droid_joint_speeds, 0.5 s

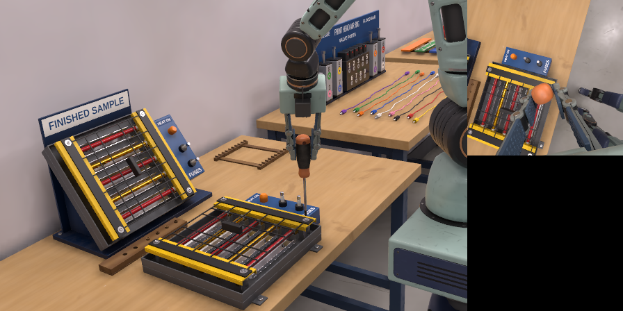R joints -38 4 -42 131 -21 35 71, 412 -87 251, 19 -26 -95, -85 -53 -2, 33. Torso joints 454. Base. Camera -240 946 714, 60 -72 -36, -79 -61 -8

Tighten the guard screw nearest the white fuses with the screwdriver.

[-0.05, 0.18, -0.06, -0.08, 0.14, 0.04, 0.27, 1.00, 0.000, 0.000, 0.000, 0.000]
